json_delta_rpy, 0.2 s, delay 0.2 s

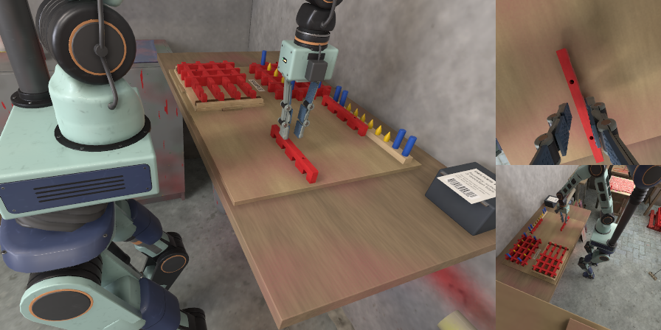R 408 5 941, 0 0 -100, 100 -6 0, 24. Base. Camera 64 -506 1273, 35 73 -59, 93 -36 10

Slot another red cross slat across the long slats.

{"arm": {"position": {"x": 0.2, "y": -2.6, "z": -2.2}, "rotation": {"roll": -0.2, "pitch": 0.3, "yaw": 0.5}}}
